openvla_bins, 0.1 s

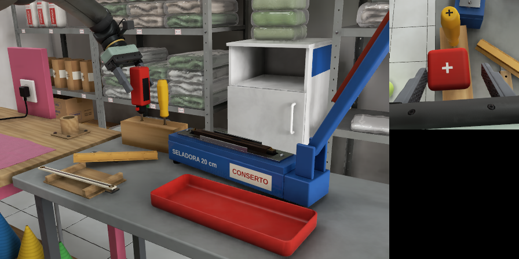R -158 -126 1098, 52 85 -7, -54 26 -80, 80. Base. Camera 1169, -3 -96 -29

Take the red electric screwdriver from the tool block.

128 128 128 135 125 138 185 128 128 128
